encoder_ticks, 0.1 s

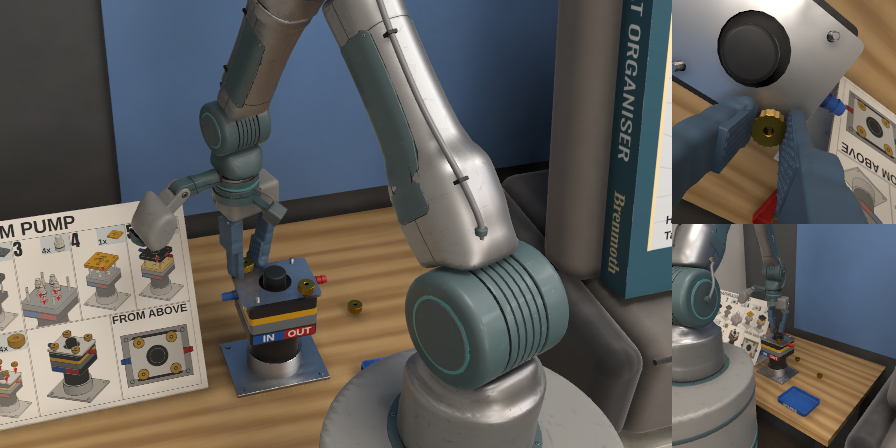R joints -21 38 114 -1 27 0, 492 173 182, 0 -1 -100, -37 93 0, 22. Torso joints 378. Base. Camera -619 366 1086, 77 -24 -59, -26 -96 5
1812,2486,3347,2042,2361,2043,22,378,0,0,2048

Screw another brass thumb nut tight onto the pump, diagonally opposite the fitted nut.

1811,2486,3344,2035,2359,2232,11,378,0,0,2048
